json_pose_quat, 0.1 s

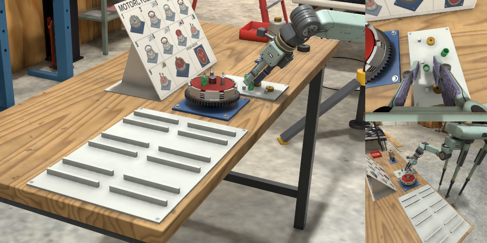R 677 52 39, 59 14 -80, 24 -97 0, 32. Base. Camera -447 1326 626, 69 -61 -40, -66 -75 2
{"arm": {"position": [0.677, 0.052, 0.039], "rotation": [0.038, -0.941, -0.112, -0.318], "gripper": 0.032}, "base": [0.000, 0.000, 0.000]}

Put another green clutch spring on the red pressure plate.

{"arm": {"position": [0.677, 0.052, 0.036]}}
